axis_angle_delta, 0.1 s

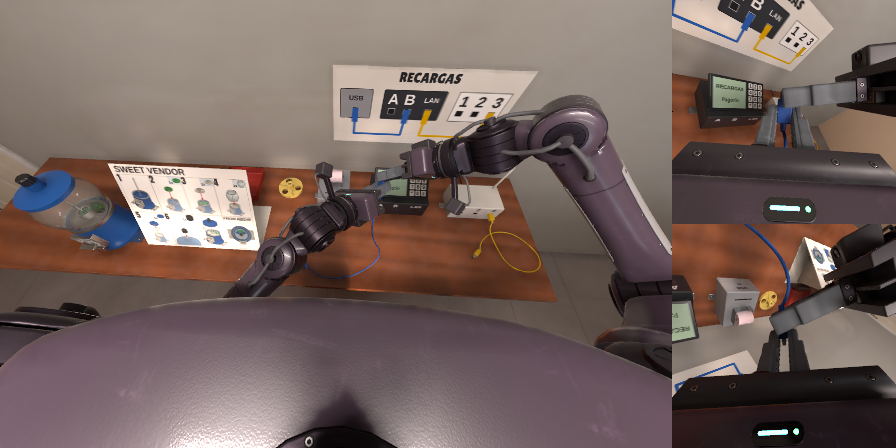R 460 -88 375, 26 69 -68, -46 70 54, 10. L 444 -82 356, 71 -65 -28, -41 -70 58, 16. Base. Camera 119 2 768, 48 3 -88, 6 -100 0

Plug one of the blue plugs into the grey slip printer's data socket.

right position: 0.0 0.0 0.0; rotation: 0.73 -0.38 -0.57 0.1; gripper: 2.6
left position: 0.0 0.0 0.0; rotation: -0.73 -0.46 0.50 0.2; gripper: 0.0
base: 0.0 0.0 0.0
